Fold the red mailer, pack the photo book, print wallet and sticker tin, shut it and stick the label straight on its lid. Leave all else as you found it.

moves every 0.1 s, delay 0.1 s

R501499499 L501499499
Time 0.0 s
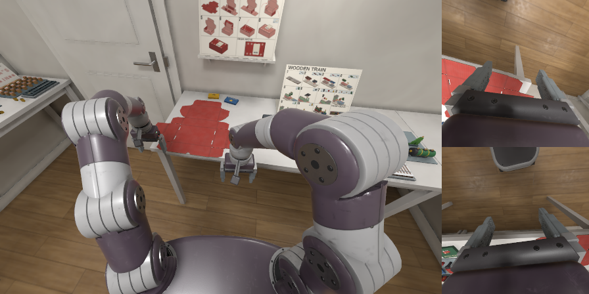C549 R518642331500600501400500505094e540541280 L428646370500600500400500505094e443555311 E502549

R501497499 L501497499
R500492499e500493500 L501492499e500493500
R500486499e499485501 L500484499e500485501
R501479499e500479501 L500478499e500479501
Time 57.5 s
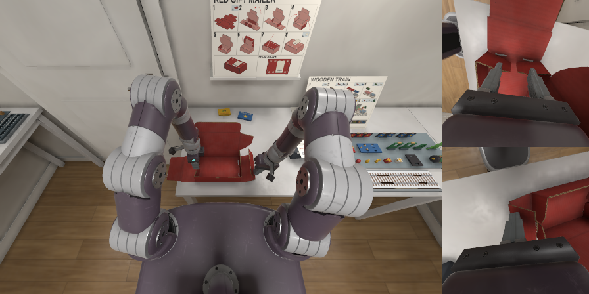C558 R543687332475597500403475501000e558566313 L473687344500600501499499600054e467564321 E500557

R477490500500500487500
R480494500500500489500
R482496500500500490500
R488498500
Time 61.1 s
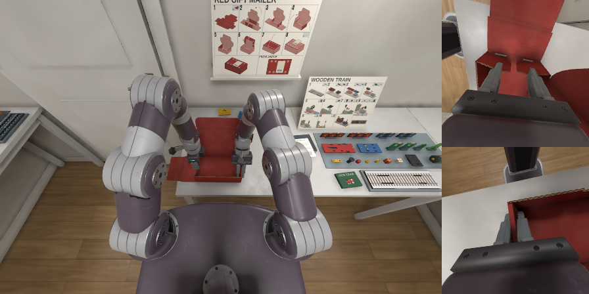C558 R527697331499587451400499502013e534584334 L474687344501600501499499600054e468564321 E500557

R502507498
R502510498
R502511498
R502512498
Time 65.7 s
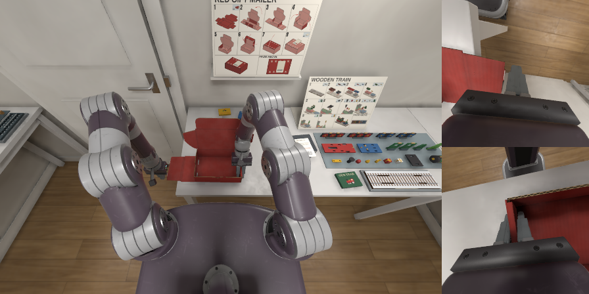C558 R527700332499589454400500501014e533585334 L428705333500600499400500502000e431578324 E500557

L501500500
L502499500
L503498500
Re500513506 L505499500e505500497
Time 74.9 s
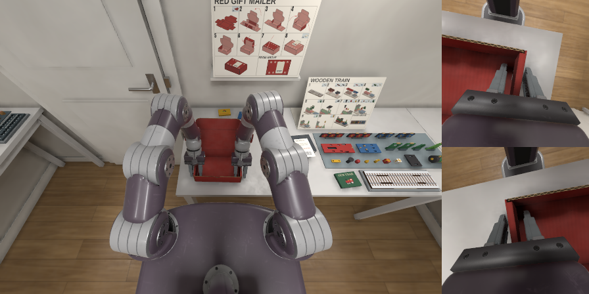C558 R527702333499590455400500502036e533586336 L472702334499589455400501503036e467587335 E500557

hold
R502508495 L499507495
R502502494 L499501495
R501495495493500499500 L499493496494500501500
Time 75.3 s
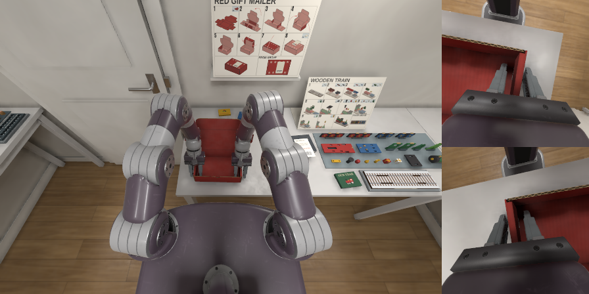C558 R527702333499590456400500502036e533586335 L472702334499589455400501503036e467587335 E500557

R501485498498500499500 L499475503504500501500
R501474503506500500500 L499457509515500500500
R503458507516499500500 L500451510519499500500
R509451510521497501506 L500459509518502499486
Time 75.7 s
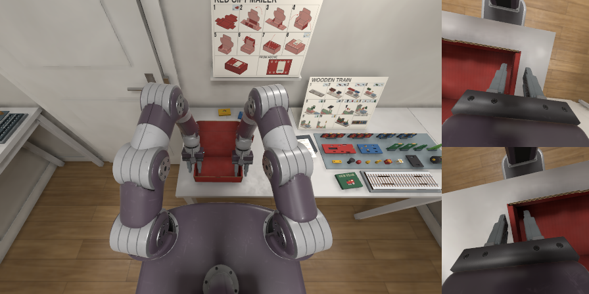C558 R527694332499592461400500502036e533578330 L471689334499594467400500503036e467575327 E500557

R528463507517490502500 L500476507517516497500
R549482502510483503507 L500493505516531495478
R560494499505480503500 L500505503513540496500
R563498497503479503505 L501509501511539497500
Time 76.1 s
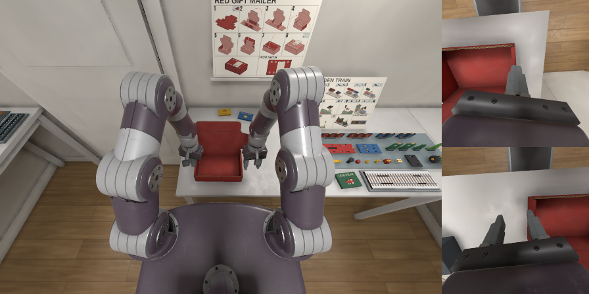C558 R542680335500598483401497484047e542560321 L471681339500600492406503533000e466560318 E500557

R562499495502478502500 L501511498507525499500
R562498494502478502506 L499512497
R563498494503478501500 L499512498
R563499495503478501505 L499510499
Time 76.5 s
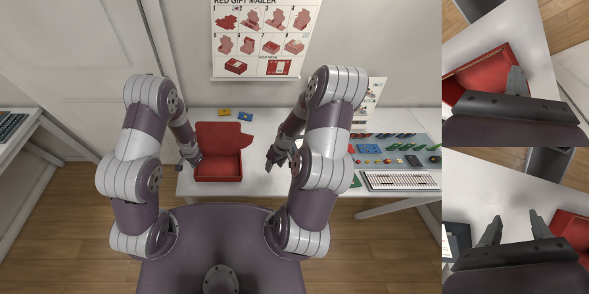C558 R568679333500599486411494454058e560558318 L471686338500600500420500559000e467562317 E500557

R562499496503478500500 L499509499
R563499497503478500506 L499508499499500500500
R562499497502478500500 L499502499
R562499497502478500505 L498494499
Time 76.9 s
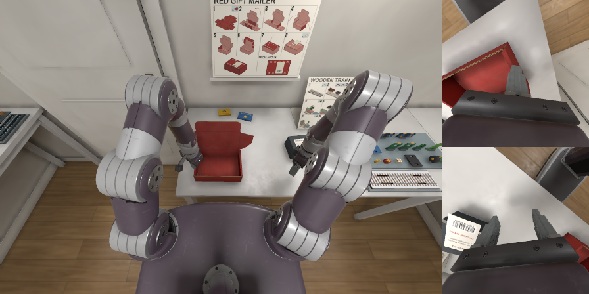C558 R595679332502600492430495429069e577558313 L471686339500600500420500560000e466563319 E500557

R563498497502478499500 L497481499500500500500
R563497495503478499506 L492471497500503500523
R563497494503478499500 L471472491500511500500
R563498495503478499505 L450478487500518500531
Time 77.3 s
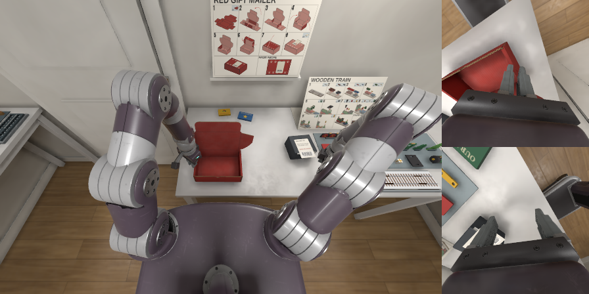C558 R621678330503600496456498410080e591561306 L468678338500600500422500563023e464557313 E500557

R562498496502478498500 L440485485500522500500
R562499496502478498505 L442490485499522500507
R563500496502478498500 L456493488499517501500
R562503496502478498503 L472495492500511501500
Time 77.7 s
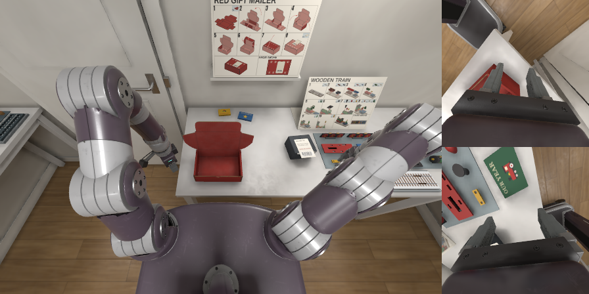C558 R648677328505600500487501401090e604569301 L446672333501600500444501583050e450550307 E500557

R552516496502482498500 L486497495500505501500
R539529496502487498500
R521530497501493498500
R508522499
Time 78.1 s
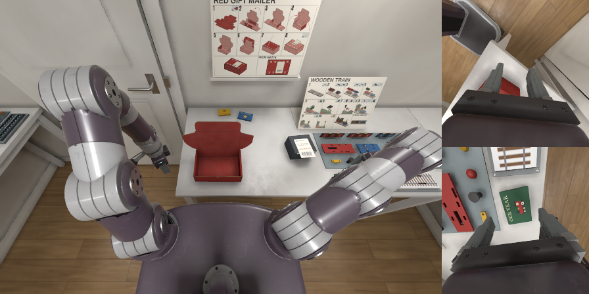C558 R667685327506600503511503401093e614584298 L440671331501600500450500587050e445549305 E500557

R501511499
R499503499
L499500499
hold
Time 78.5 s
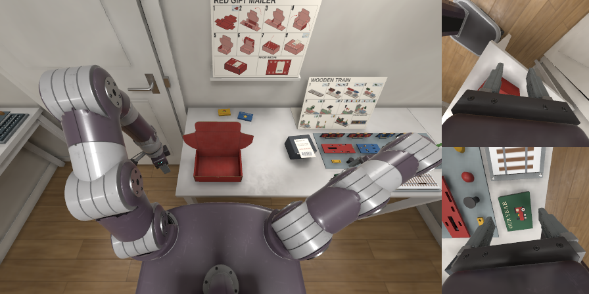C558 R668689327507600504512503401093e616589298 L440671331500600500450500587050e445549305 E500557

hold
hold
L498500498
R499498498 L497500498
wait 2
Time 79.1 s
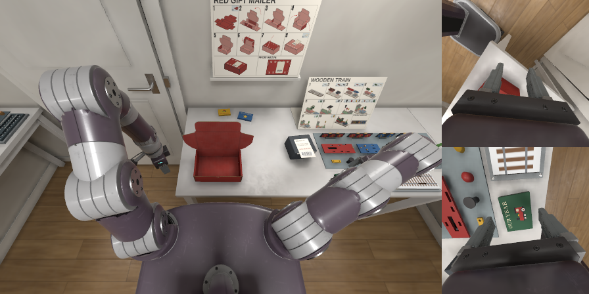C558 R668689327507600504512503401093e616589298 L440671331500600500450500587050e445549305 E500557

hold
R496509497499499502500
R492519496498499504500
R492526496498500505500
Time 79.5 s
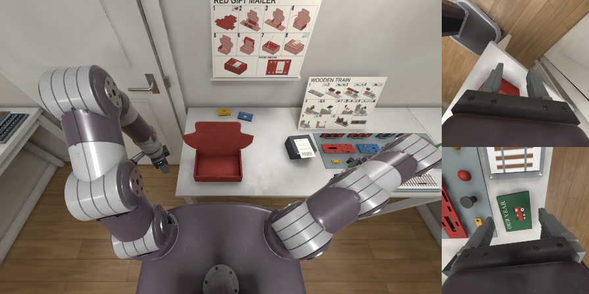C558 R667692326505600502512502401093e617590298 L440671331500600500450500587050e445549305 E500557

R494526497498500503500
R496521497499500502500
R498513498
R499506499
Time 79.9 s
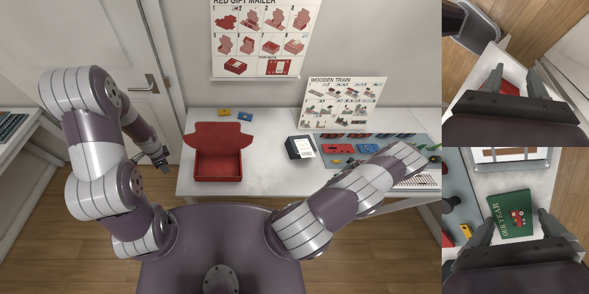C558 R665702325500600500512500401093e618600299 L440671331500600500450500587050e445549304 E500557

hold
hold
R499499499500500500481
hold
hold
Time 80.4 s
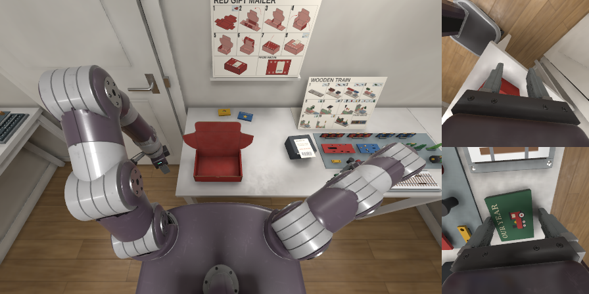C558 R665704325500600500512500401092e619602299 L440671331500600500450500587050e445549305 E500557

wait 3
R499497499
R499490499
R499481499500500499500
R497466498501500498500
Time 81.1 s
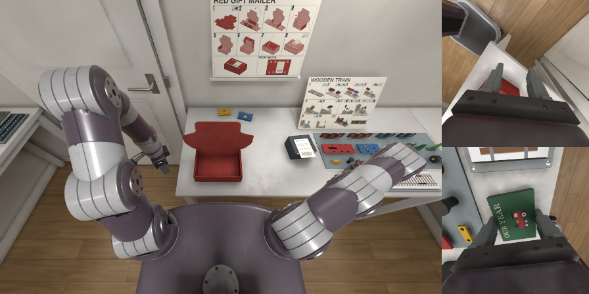C558 R665702325500600500512500401077e618600299 L440671331500600500450500587050e445549305 E500557

R493455496
R491455494
R490463494499500501500
R492473495
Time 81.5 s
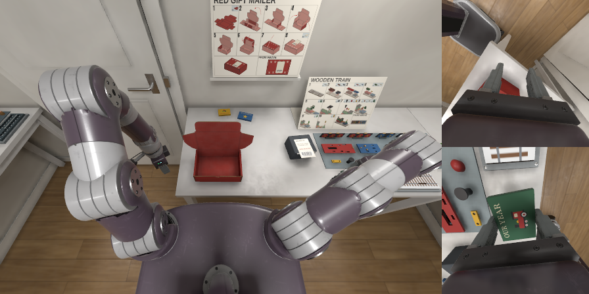C558 R663687324502600501512501401077e615585297 L440671331500600500450500587050e445549305 E500557

R494483496
R496492498500500501500
hold
R499498499
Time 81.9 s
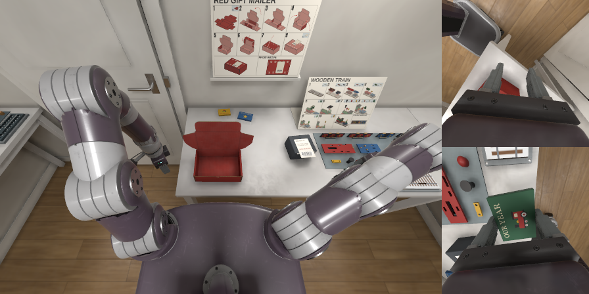C558 R661679323501600501512500401077e613578296 L440671331500600500450500587050e445549305 E500557

hold
hold
hold
R487498500
R472498502500501500500
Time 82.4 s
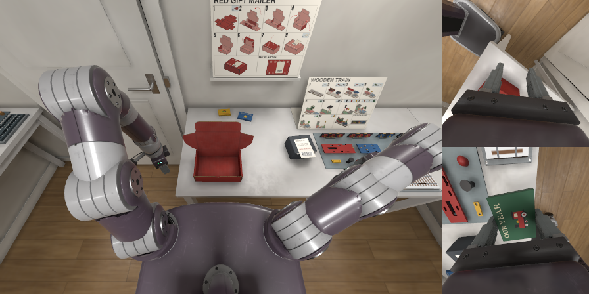C558 R661679323501600501512500401077e613578296 L440671331500600500450500587050e445549305 E500557

R457497504
R446496506500501500500
R441496506500501501500
R440497506500502501500
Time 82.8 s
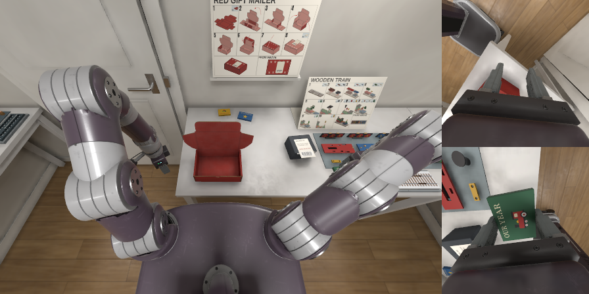C558 R645679325502600501511501401077e605569298 L440671331500600500450500587050e445549305 E500557

R441497506
R441497505499501501500
R440497505499501501500
R440497506500502501500
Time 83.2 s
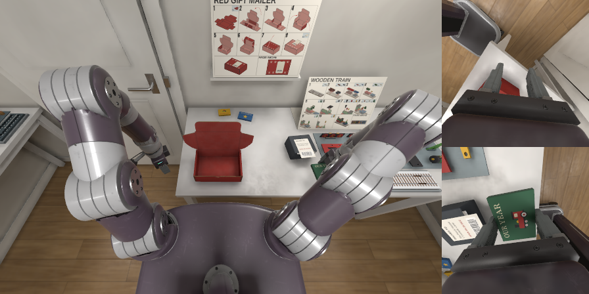C558 R620678328502600500509500400077e593561303 L440671331500600500450500587050e445549305 E500557

R441497506
R441497506500501501500
R442497506500501501500
R442497506500501501500 L500499499
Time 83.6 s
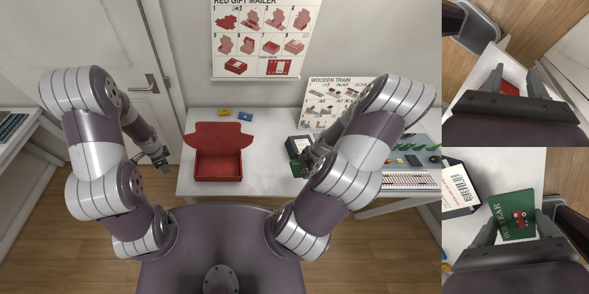C558 R595677331501600500506500400077e579556307 L440671331500600500450500587050e445549305 E500557

R442497506500501501500
R441498506500502501500
R441498507
R441498507500501501500
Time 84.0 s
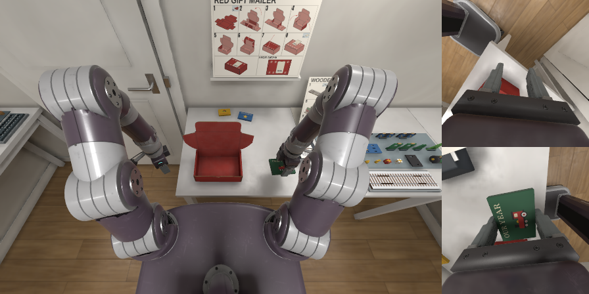C558 R570676334501600500504500400077e563553311 L440671331500600500450500587050e445549304 E500557

R441497507500501501500
R441497507500502501500
R442498507
R441498507500501501500
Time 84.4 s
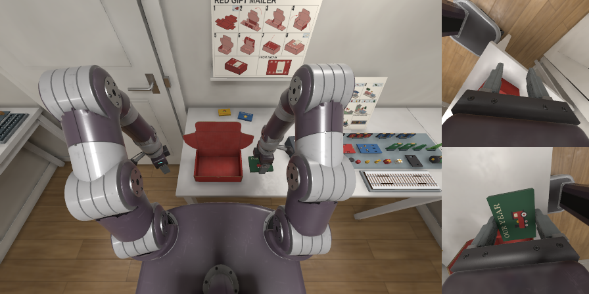C558 R546676337501600500502500400077e546553312 L440671331500600500450500587050e446549304 E500557

R441498507500501501500
R441498507
R441498508500501502500
R444501507500502502500
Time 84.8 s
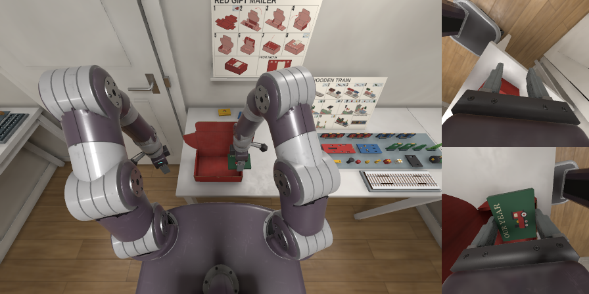C558 R521675340502600500501500400077e531555311 L440671331500600500450500587050e446549304 E500557

R455518505
R469536504
R485547502
R495549501
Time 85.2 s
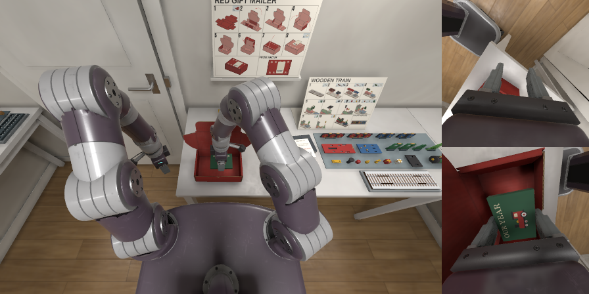C558 R502683343501600499499499400077e518564315 L440671331500600500450500587050e446549305 E500557

R500540500
R501527500501500500500
R501517500
R500511500
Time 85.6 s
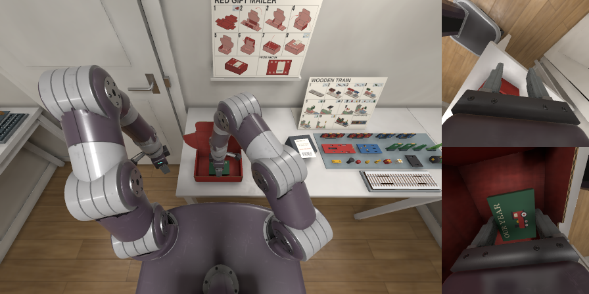C558 R500700343500600499499499400077e514578320 L440671331500600500450500587050e446549304 E500557

R500506500
hold
hold
hold
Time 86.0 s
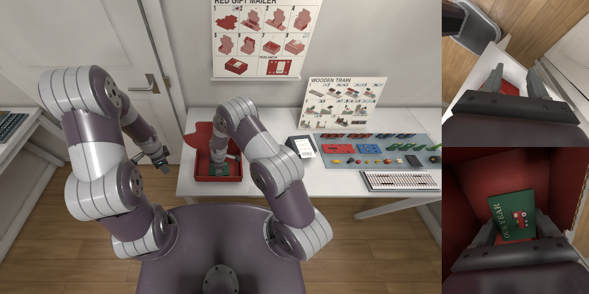C558 R500703343500600500499500400077e513580322 L440671331501600500450500587050e446549304 E500557

hold
R502500499500500500516
hold
R501499499
hold
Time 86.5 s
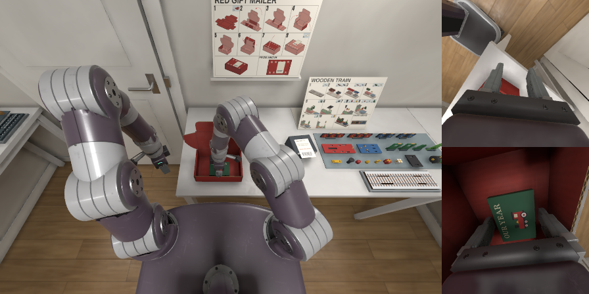C558 R500703343500600500499500400093e513581322 L440671331501600500450501587050e446549304 E500557

R500492499
R501481499
R501464499
R500449499
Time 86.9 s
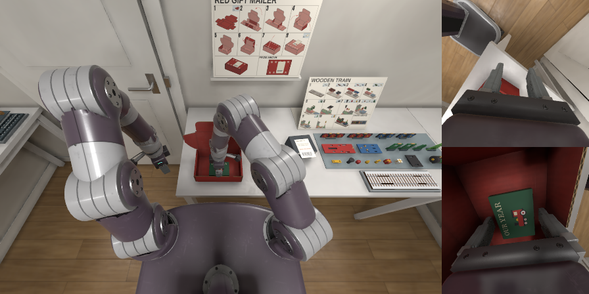C558 R500700343500600500499500400093e514577320 L440671331501600500450501587050e446549304 E500557

R508445499501502501500
R523451499504505502500
R540465498507508503500
R554482497510511504500
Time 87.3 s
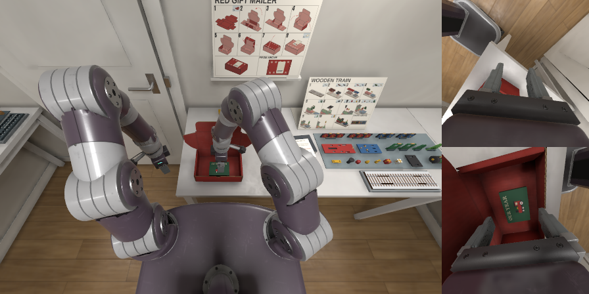C558 R505678343498600504496504400093e522560312 L440671331501600500450501587050e446549304 E500557

R561493499513514505496
R564497502515515504500e538490499
R564498506516516503500e539495504
R564499513516517504500e541503507
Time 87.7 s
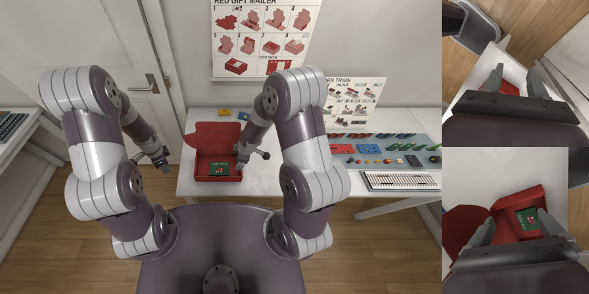C558 R527674343494597522476520405089e537552308 L440671331501600500450501587050e445550305 E500557

R562501518515519504500e542509509
R560503521514519506500e544513510
R557504525510517509497e548514511
R553505528504514514500
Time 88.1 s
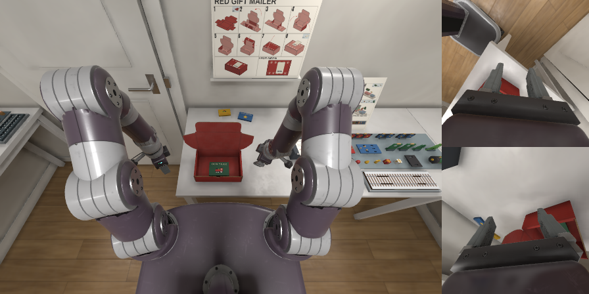C558 R554675350495590544451536420089e555555312 L440672331501600500450501587050e445550305 E500557

R550506529500511518500
R546507527497508519500
R542506525496507519500
R540505524497506519500
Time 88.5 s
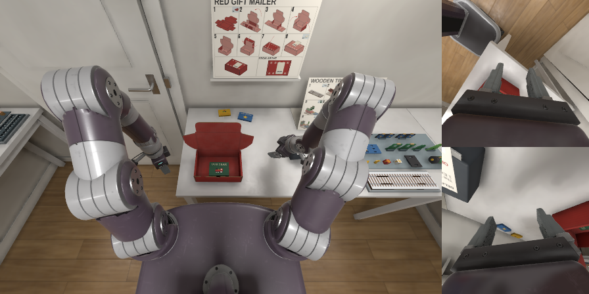C558 R574678362481586546432523430086e576562316 L440672331500600500450500587050e445550305 E500557

R534505518497505517500
R523504511498503512500
R513501506499502507500
R504499503
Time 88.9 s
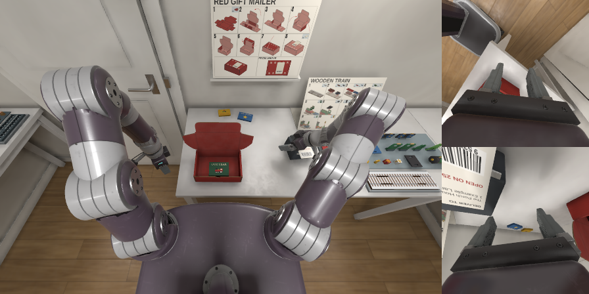C558 R589681370463582544425502434086e590573317 L440672331500600500450500587050e445550305 E500557

hold
hold
R499499499
B500499503
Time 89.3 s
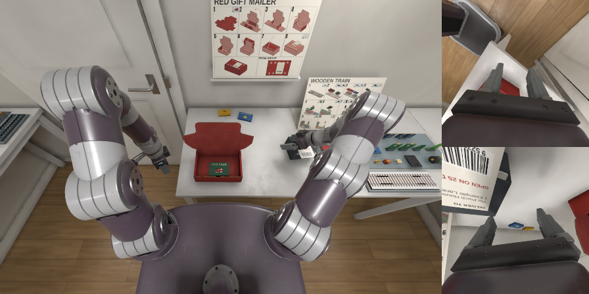C558 R590681371462581544424500435086e592574317 L440672331500600500450500587050e445550305 E500557

B501493512
B502486526
B504478541
B506471553
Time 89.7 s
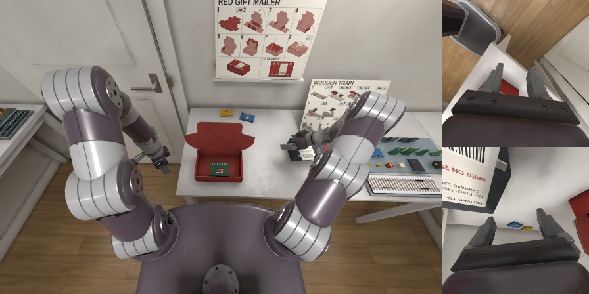C558 R591680371462581544424500435086e593574317 L441672331501600500450501587050e446550305 E500557

B507466562
B507462570
B508460575
B508461574
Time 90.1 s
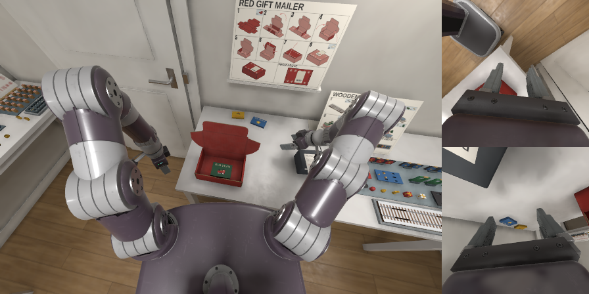C558 R590681371462581544424500435086e592574317 L440672331500600500450501587050e445550305 E500557

B508462571
B507465564
B506470556
B504476545
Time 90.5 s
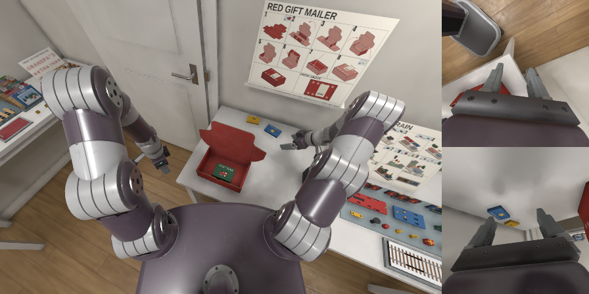C558 R590681371462581544424500435086e591574317 L440672331500600500450500587050e444550305 E500557

B503483531
B501491516
hold
hold
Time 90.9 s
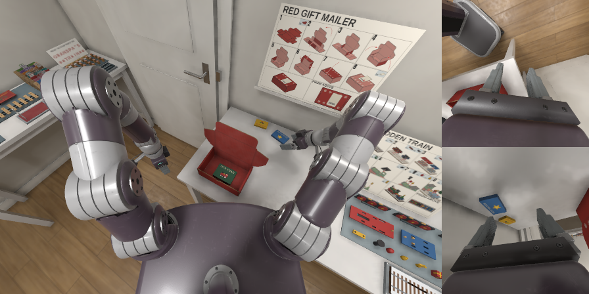C558 R589681371462581544424500435086e591574317 L439672331500600500450500587050e444550305 E500557

hold
hold
hold
hold
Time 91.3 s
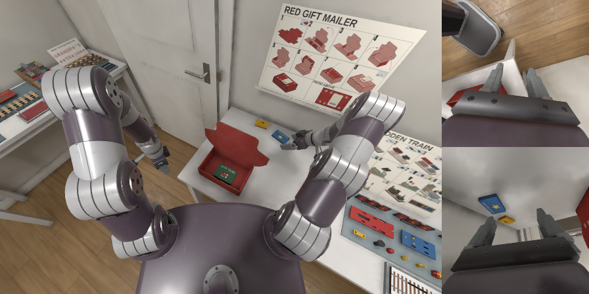C558 R590681371462581544424500435086e592574317 L440672331500600500450500587050e445550305 E500557

hold
R499500500
R498507507501500500500
R498515517502500500500
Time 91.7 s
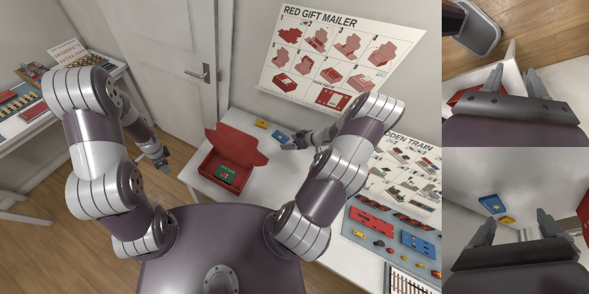C558 R590681371462581544424500435086e592574317 L440672331500600500450500587050e445550305 E500557

R497523526503499499500
R497528531504499499500
R500526531
R505520528502500499500
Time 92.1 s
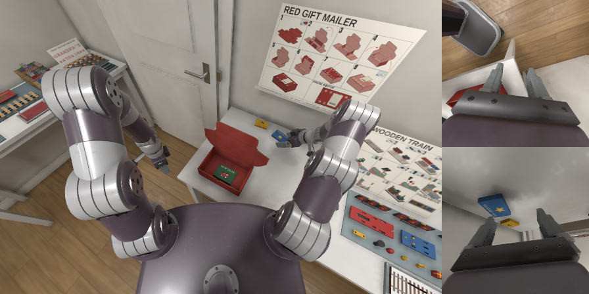C558 R589692383461580547425503434086e591585323 L440672331500600500450500587050e445550305 E500557

R508514524
R510512521
R508510517501501500500
R505509512
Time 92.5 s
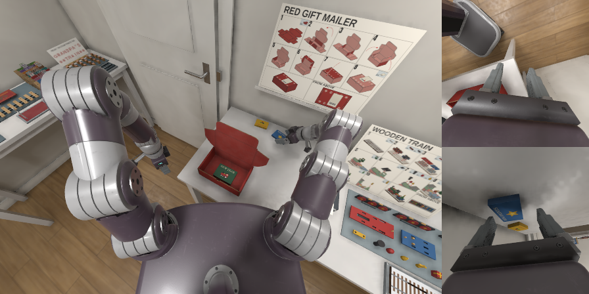C558 R592699393462579547425503433086e591598327 L440672331500600500450500587050e445550305 E500557

R503508508
R501507505
R500503503
R500500501
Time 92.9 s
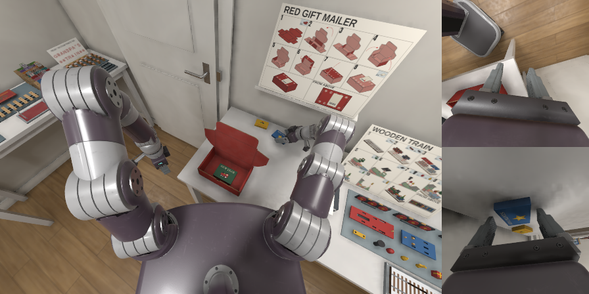C558 R593702396462579548425503434086e591605328 L440672331500600500450500587050e445550305 E500557

hold
R500499499501500500467
hold
hold
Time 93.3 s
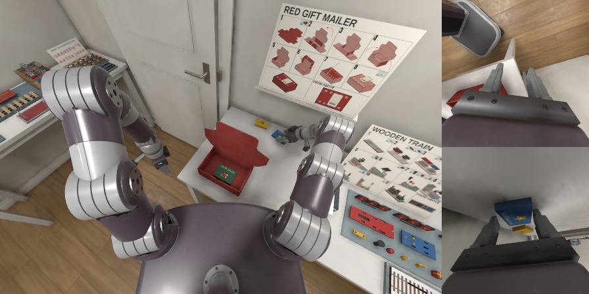C558 R594702397462579548425504434058e591606328 L440672331500600500450500587050e445550305 E500557

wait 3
R498498498
R495495493
R490491487
R486486479
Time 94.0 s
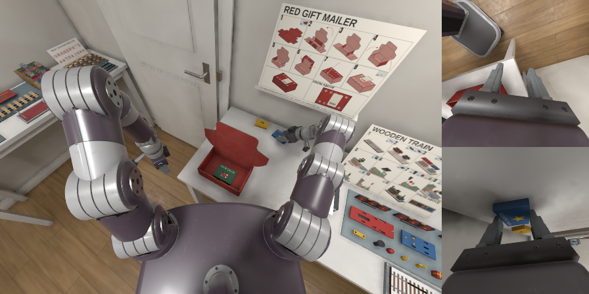C558 R593702395462579549425504434056e591604328 L440672331500600500450500587050e445550305 E500557

R482482472
R480478466
R479475460
R484475456498499500500
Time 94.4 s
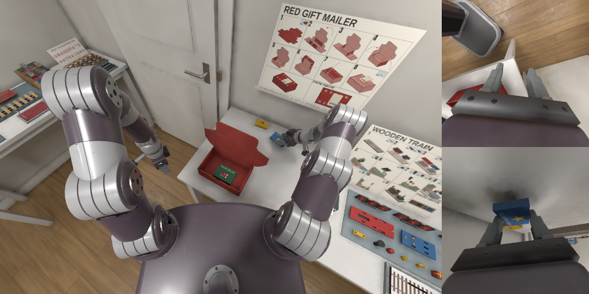C558 R586695385462579549425505434056e590590326 L440672331500600500450500587050e445550305 E500557

R492476454497500500500
R502478453496500500500
R510481454496499500500
R513483457496499500500
